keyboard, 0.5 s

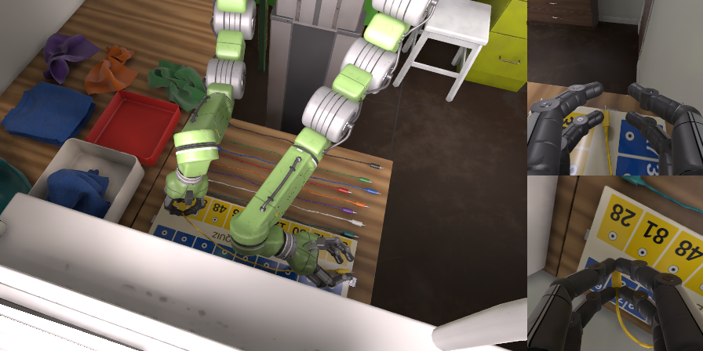R -189 817 360, -28 96 -7, 95 29 15, 0, tips 18 -5 147, 18 7 147, -18 11 147, -18 -7 147. L 201 819 206, 86 49 -16, -18 -2 -98, 26, tips 18 21 147, 18 -21 147, -18 -21 147, -18 21 147. Base. Camera 942, 2 88 48, 100 -2 0

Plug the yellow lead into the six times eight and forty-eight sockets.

R> d1 k1 e1 l1 L> a2 f7 s1 i1 e1 l1
